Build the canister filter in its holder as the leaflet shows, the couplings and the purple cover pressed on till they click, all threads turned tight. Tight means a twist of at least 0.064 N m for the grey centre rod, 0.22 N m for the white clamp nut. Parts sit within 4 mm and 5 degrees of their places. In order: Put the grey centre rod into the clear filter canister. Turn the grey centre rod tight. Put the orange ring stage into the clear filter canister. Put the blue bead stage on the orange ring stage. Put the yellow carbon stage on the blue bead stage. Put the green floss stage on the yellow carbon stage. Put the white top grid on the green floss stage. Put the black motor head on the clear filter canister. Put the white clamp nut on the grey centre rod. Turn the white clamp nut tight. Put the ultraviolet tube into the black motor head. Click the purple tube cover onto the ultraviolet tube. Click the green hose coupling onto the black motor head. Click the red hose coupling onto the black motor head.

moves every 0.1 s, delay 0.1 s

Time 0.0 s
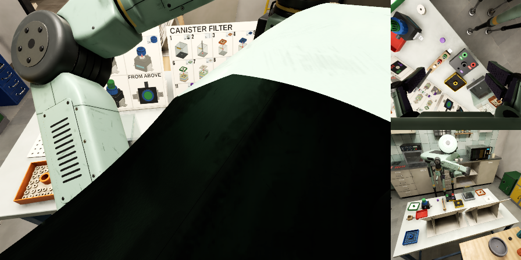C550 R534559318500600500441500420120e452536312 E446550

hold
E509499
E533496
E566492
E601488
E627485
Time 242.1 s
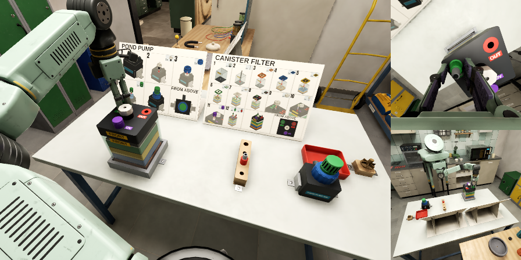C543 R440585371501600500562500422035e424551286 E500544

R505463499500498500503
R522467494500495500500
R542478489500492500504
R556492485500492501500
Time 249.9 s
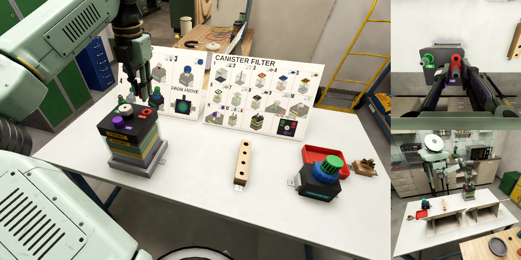C543 R461573365500600500595500470022e427545288 E500544

R500511500
R500506500
hold
hold
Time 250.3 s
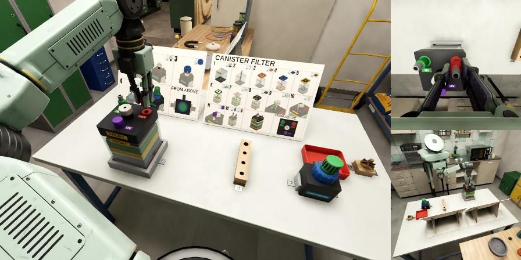C543 R461579365500600500595500470022e426547287 E500544

hold
R500501499
R500503498
R500504498
R500505498
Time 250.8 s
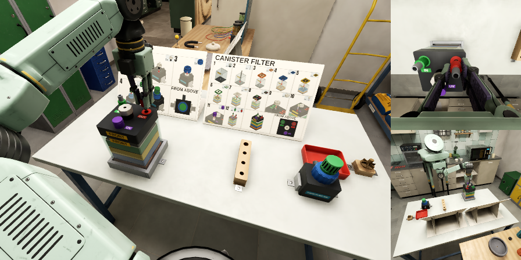C543 R460580365500600500595500470022e425548287 E500544

R500505499
R500505499
R500505500
R500506500
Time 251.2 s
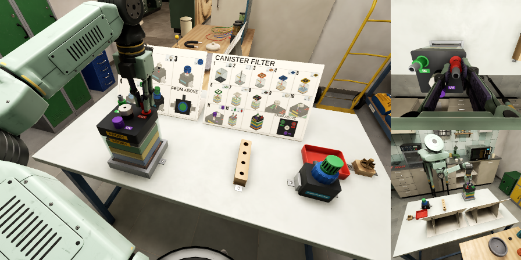C543 R460582364500600500595500470022e425549286 E500544

R500507500
R500508499
R500508499
R500509499
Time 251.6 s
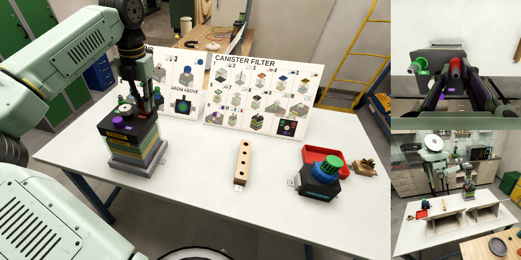C543 R460583364500600501595501470022e424549286 E500544

R500509499
R500509498
R500511499
R500512499
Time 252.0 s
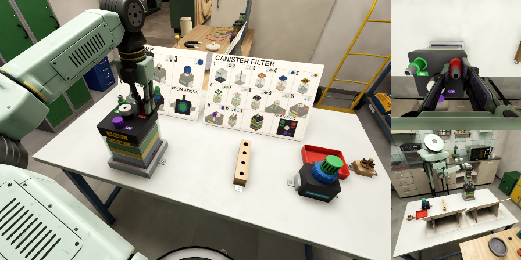C543 R460585364500600501595501470022e424550286 E500544

R500514499
R500513499
R500515499
R500501501500500500500
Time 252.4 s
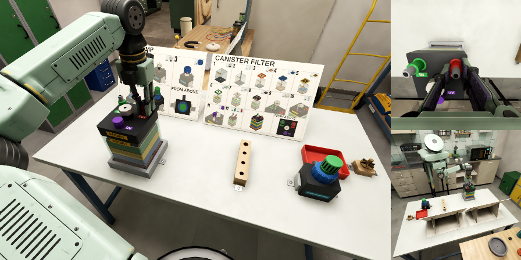C543 R460586365500600501595501470022e423551286 E500544

R500501500499500500500
hold
hold
hold
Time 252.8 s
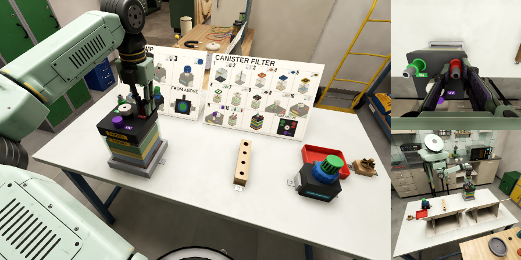C543 R460586364500600501595501470022e424551286 E500544

hold
R500500498498500500500
R500499498
hold
hold
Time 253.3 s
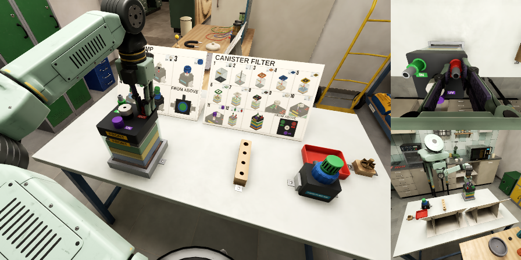C543 R460586364500600500595500470022e424550286 E500544

hold
R500499500500500500500
hold
hold
hold
R500500499500500500513
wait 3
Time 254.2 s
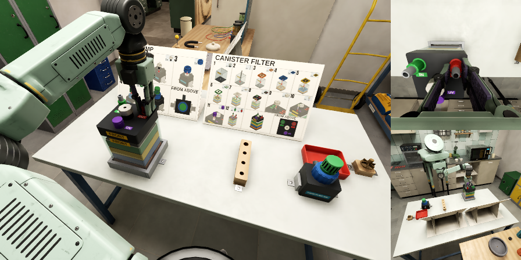C543 R460586364500600500595500470026e424551286 E500544

hold
hold
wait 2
R500492500
R500482499
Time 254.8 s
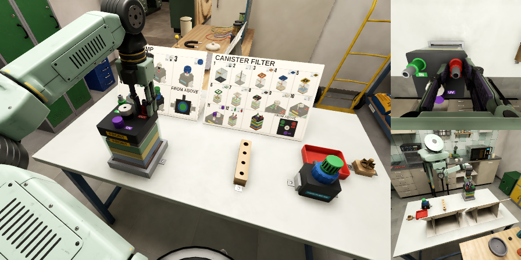C543 R460585364500600500595500470035e424550286 E500544

R500471499
R500466498499500500509
R503465492
R506469483500500500524
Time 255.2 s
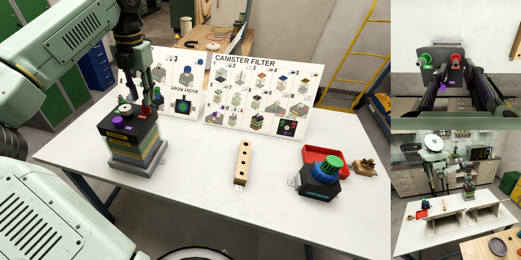C543 R461572363500600500595500470042e427544286 E500544

R509476472
R511481466500500500525
R511485465
R510487468499500500513
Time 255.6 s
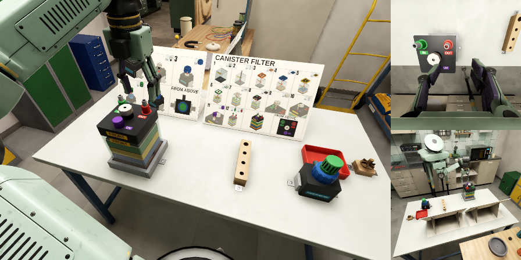C543 R465563350500600501595501470075e425539278 E500544

R508490476
R506493484
R503497492
hold
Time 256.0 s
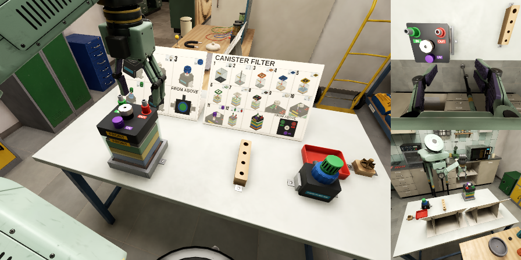C543 R467560343499600500595501470080e424538274 E500544

hold
hold
hold
hold
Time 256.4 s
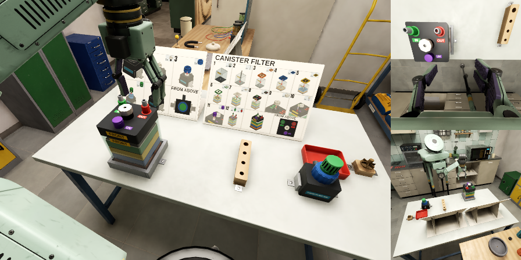C543 R467560343500600500595500470080e424537274 E500544

hold
hold
hold
hold
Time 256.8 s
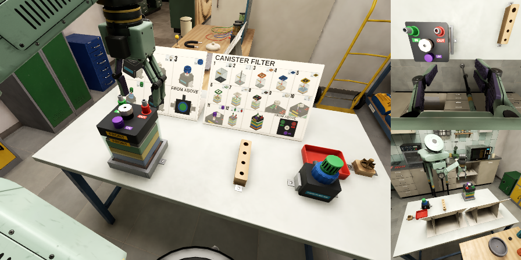C543 R467560343500600500595500470080e424537274 E500544

hold
hold
hold
hold
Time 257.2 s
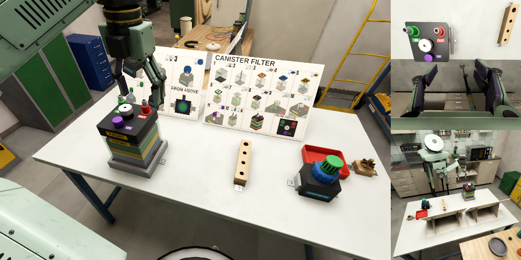C543 R467560343500600500595500470080e424537274 E500544

done
